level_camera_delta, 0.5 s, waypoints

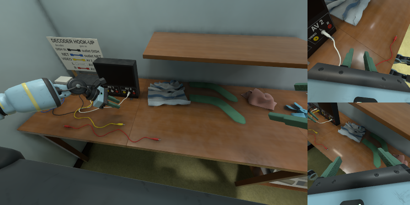R 352 198 189, -29 60 74, 75 -34 57, 110. L -208 448 408, 65 73 19, 28 0 -96, 32. Base. Head 9 47. Camera 563, 0 73 68, 100 0 0

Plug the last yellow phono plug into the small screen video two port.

R500500500 L493551436500537501500
